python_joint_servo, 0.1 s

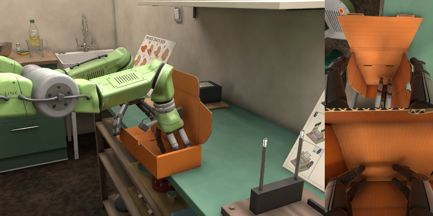R joints -18 0 69 25 28 -99 -47, 582 -40 21, 20 3 -98, -10 99 1, 62, tips 19 -39 146, 18 39 146, -18 39 147, -18 -38 146. L joints 9 -5 54 53 75 -128 -131, 531 149 39, 5 -47 -88, 100 10 1, 126, tips 19 79 144, 18 -81 143, -18 -81 143, -18 81 143. Torso joints 751. Base. Camera 206 -845 470, 37 87 -32, 92 -39 -1
right.servo_j([-0.321, 0.001, 1.206, 0.432, 0.495, -1.729, -0.823])
right.gripper.move(0.062)
right.move_thumb(0.019, -0.039, 0.146)
right.move_index(0.018, 0.039, 0.146)
right.move_middle(-0.018, 0.039, 0.147)
right.move_ring(-0.018, -0.038, 0.146)
left.servo_j([0.158, -0.082, 0.951, 0.923, 1.306, -2.239, -2.294])
left.gripper.move(0.126)
left.move_thumb(0.019, 0.079, 0.144)
left.move_index(0.018, -0.081, 0.143)
left.move_middle(-0.018, -0.081, 0.143)
left.move_ring(-0.018, 0.081, 0.143)
torso.move(0.751)
base.move(0.000, 0.000, 0.000)

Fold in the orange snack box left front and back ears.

right.servo_j([-0.325, -0.003, 1.180, 0.436, 0.470, -1.693, -0.828])
right.gripper.move(0.066)
right.move_thumb(0.018, -0.037, 0.147)
right.move_index(0.018, 0.044, 0.148)
right.move_ring(-0.018, -0.039, 0.146)
left.servo_j([0.149, -0.077, 0.949, 0.920, 1.303, -2.234, -2.288])
left.gripper.move(0.124)
left.move_thumb(0.019, 0.070, 0.146)
left.move_index(0.018, -0.068, 0.146)
left.move_middle(-0.018, -0.069, 0.147)
left.move_ring(-0.018, 0.074, 0.145)
